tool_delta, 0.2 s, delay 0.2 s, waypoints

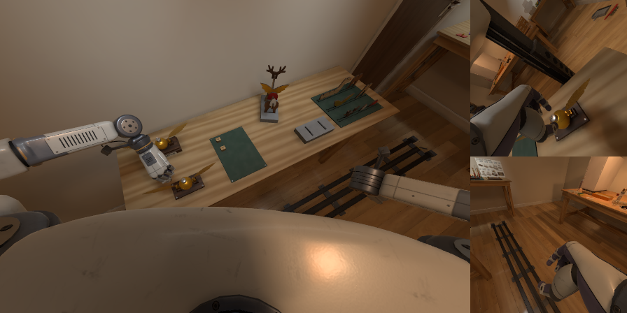R 514 592 196, 23 88 43, 88 1 -48, 22, tips 15 21 124, 15 73 126, 7 43 74, -10 40 66, -22 39 59. L -267 584 231, 18 98 9, -45 0 89, 15, tips 15 -26 124, 15 -68 126, 6 -44 74, -10 -41 66, -21 -39 59. Base. Head 3 62. Camera 718, 0 88 47, 100 0 0

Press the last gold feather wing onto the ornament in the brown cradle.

R500500500500500500501t500499500i500500500m500500499l500500499 L499500477499499499499t500501500i500500500m500500500r500500499l500500499 B500500500 E499499
